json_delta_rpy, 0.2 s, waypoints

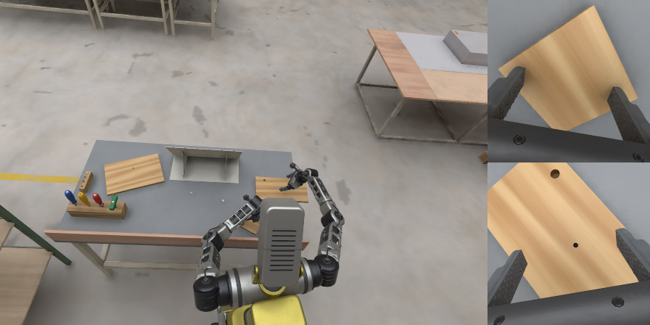R 633 -309 83, 34 40 -85, 76 -65 0, 99. L 449 -67 28, 1 0 -100, 11 -99 0, 92. Base. Camera -167 242 1437, 58 -20 -79, -20 -98 10

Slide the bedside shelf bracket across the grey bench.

{"right": {"position": {"x": 1.1, "y": -0.7, "z": -1.4}, "rotation": {"roll": 0.1, "pitch": 0.1, "yaw": 0.1}}, "left": {"position": {"x": -3.7, "y": -5.9, "z": -13.0}, "rotation": {"roll": 0.4, "pitch": 0.4, "yaw": 1.3}}, "base": {"forward": 0.0, "left": 0.1, "turn_left": 0.0}}
